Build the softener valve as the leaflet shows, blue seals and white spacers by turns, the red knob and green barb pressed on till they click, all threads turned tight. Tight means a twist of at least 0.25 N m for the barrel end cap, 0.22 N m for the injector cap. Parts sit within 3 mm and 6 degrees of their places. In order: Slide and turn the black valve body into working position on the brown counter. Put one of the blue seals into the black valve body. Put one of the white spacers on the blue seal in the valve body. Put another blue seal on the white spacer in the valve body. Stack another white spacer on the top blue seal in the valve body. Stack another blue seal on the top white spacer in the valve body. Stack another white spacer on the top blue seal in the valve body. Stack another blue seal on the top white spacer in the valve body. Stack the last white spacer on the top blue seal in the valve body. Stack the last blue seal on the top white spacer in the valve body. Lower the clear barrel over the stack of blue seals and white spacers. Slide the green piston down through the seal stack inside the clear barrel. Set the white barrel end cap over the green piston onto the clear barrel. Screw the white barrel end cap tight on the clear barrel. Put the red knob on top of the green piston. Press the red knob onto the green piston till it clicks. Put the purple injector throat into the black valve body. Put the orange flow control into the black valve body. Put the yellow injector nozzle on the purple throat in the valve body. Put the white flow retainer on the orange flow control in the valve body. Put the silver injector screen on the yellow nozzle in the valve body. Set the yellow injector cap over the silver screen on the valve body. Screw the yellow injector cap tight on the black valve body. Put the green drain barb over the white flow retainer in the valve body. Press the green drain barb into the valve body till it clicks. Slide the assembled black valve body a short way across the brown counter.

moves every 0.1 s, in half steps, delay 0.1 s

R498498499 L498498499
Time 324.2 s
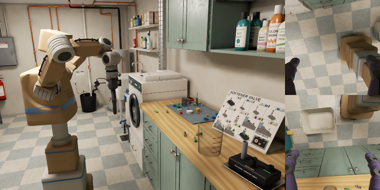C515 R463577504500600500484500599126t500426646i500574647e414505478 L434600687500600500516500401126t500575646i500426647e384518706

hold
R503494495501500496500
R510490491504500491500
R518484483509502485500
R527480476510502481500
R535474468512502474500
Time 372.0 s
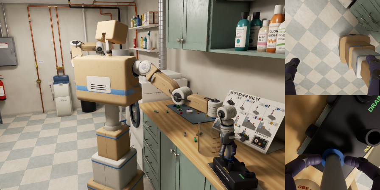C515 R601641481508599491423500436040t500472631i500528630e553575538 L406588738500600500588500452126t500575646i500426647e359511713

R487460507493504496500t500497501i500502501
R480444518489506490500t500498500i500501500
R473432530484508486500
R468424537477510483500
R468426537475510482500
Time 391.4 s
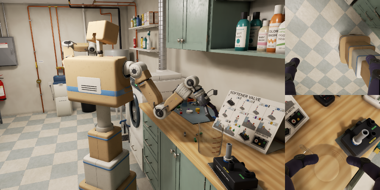C515 R595603517550581468447500415048t500467631i500532632e528604562 L390587733500600500588500453126t500575646i500426647e344511708

B504500507
B510499521
B517498536
B523498549
B528499559
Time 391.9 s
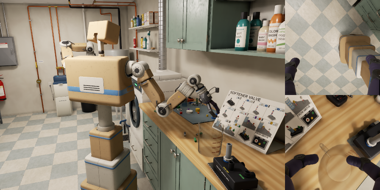C515 R604603534552581473453500412048t500467631i500532632e533604572 L384587734500600500591500459126t500575646i500426647e341511706

R498496501 B532499567
B535498573
B536498575
B535498573
B533498569
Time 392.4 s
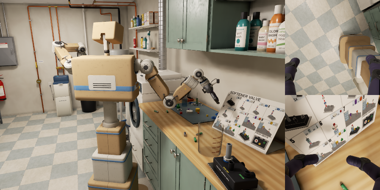C515 R626603597557581486477500403048t500467631i500532632e547604613 L362588735500600500599500484126t500575646i500426647e328511697

B528499560
B523499548
B517499535
B509499519
hold
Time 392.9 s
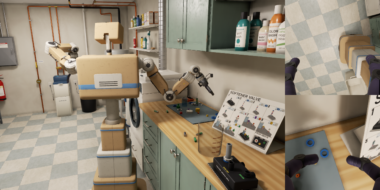C515 R631603644559581497495500400048t500467631i500532632e551604649 L346588732500600500600500502126t500575646i500426647e319511687

hold
hold
hold
hold
R502508501501500504500
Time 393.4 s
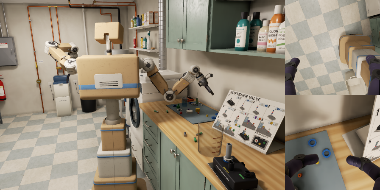C515 R631603644559581497495500400048t500467631i500532632e551604651 L346587731500600500600500502126t500575646i500426647e319511687

R506522500501500510500
R511542503501498518500
R517560508501498527500
R521570511502498531500
R521574511502498531500
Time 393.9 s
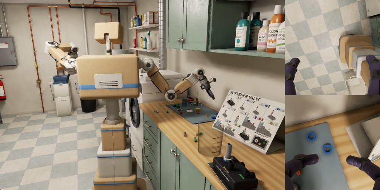C515 R634614646545589498496500400048t500467631i500532632e553603650 L346588731500600500600500502126t500575646i500426647e319511687

R521578511502498531500
R521582511502498531500
R521580509501496529500
R517574508500496525500
R510556506500498516500
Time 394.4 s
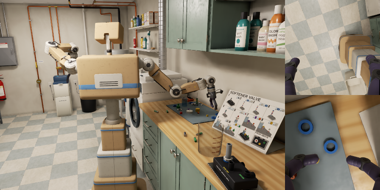C515 R639636649518598500499500400048t500467631i500532632e562595649 L346587732500600500600500502126t500575646i500426647e319511687

R505536503500500508500
R500514500
L497498497
hold
hold
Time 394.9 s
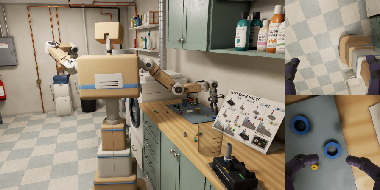C515 R640643650512599499499500400048t500467631i500532632e565591649 L346587731500600500600500502126t500575646i500426647e319511687

R499498498
hold
R499500498
R498508499
R498522499
R498536499
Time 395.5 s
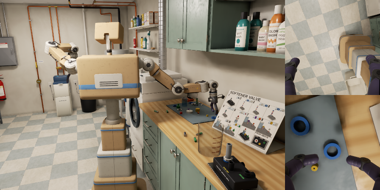C515 R640644650512599499499500400048t500467631i500532632e565591649 L346587731500600500600500502126t500575646i500426647e319511687

R499540498
R499538498
R499526498
R498514499
hold
